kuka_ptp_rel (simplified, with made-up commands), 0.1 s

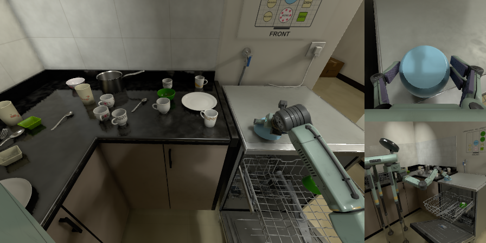R joints 53 72 -70 105 51 -75 -146, 891 -10 888, 71 12 -70, 17 -98 0, 107. Torso joints 605. Base. Head 32 39. Camera 229 45 1346, 66 41 -63, 52 -85 0

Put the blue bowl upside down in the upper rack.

PTP_REL {A1 -0.19, A2 0.47, A3 0.48, A4 -0.14, A5 0.48, A6 -0.37, A7 -0.04}
GRIP(104.8)
